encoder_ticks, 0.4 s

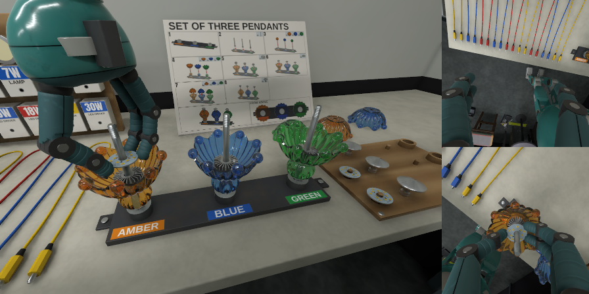R joints 105 31 -87 98 95 -77 134, 402 32 116, 0 0 -100, 69 -72 0, 26, tips 0 -21 145, 12 21 146, -12 22 146. L joints 10 125 10 117 -55 82 -55, 335 372 292, 0 0 -100, 7 -100 0, 126, tips 0 75 145, 12 -74 147, -12 -74 147. Torso joints 470. Base. Head -18 32. Camera 193 -27 242, 80 -26 -53, -31 -95 0
3242,2400,1057,3162,3131,1176,3574,26,0,-21,145,12,21,146,-12,22,146,2167,3471,2165,3374,1421,2978,1418,126,0,75,145,12,-74,147,-12,-74,147,470,0,0,2048,1845,2415

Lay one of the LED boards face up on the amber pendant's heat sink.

3236,2395,1043,3159,3124,1191,3574,11,0,-13,142,12,15,144,-12,16,144,2161,3473,2166,3374,1422,2974,1417,126,0,75,145,12,-74,147,-12,-74,147,471,0,0,2048,1845,2415
